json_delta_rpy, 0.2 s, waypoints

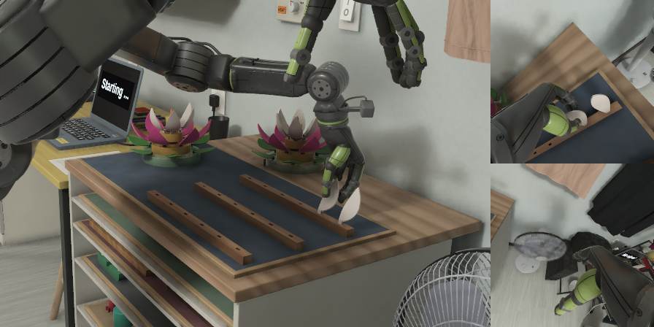R 422 -381 386, 0 -1 -100, 100 0 0, 96, tips 15 -12 123, 21 106 124, 4 106 125, -13 107 122, -28 104 102. L 589 139 62, -35 -16 -92, -84 -38 39, 20, tips 15 -29 124, 23 -64 125, 6 -64 125, -10 -41 66, -22 -39 59. Base. Camera 199 -1031 493, 17 94 -29, 99 -17 4

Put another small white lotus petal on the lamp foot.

{"right": {"position": {"x": 0.2, "y": 0.0, "z": -0.1}, "rotation": {"roll": 0.3, "pitch": 0.2, "yaw": 0.0}}, "left": {"position": {"x": -1.0, "y": -0.5, "z": -3.9}, "rotation": {"roll": 0.0, "pitch": -0.1, "yaw": 0.0}, "grip": 0.19, "thumb": {"thumb_x": 0.0, "thumb_y": -2.6, "thumb_z": 0.0}, "index": {"index_x": 0.0, "index_y": 2.5, "index_z": 0.0}, "middle": {"middle_x": 0.0, "middle_y": 2.0, "middle_z": 0.0}, "ring": {"ring_x": 0.0, "ring_y": 0.1, "ring_z": -0.8}, "little": {"little_x": 0.2, "little_y": 0.0, "little_z": 0.1}}, "base": {"forward": 0.0, "left": -0.2, "turn_left": 0.0}}
